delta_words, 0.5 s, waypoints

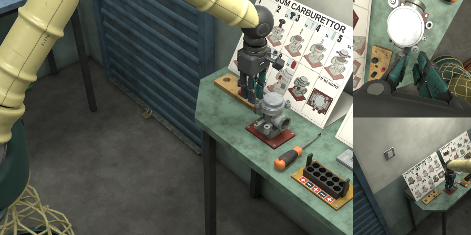R 169 915 1160, -1 100 0, -74 -1 -67, 19. Camera 1051, -3 65 76, 100 5 0

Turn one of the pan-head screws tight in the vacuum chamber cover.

R left 6 down 1 near 20 tipaway 1 ccw 56 close 5
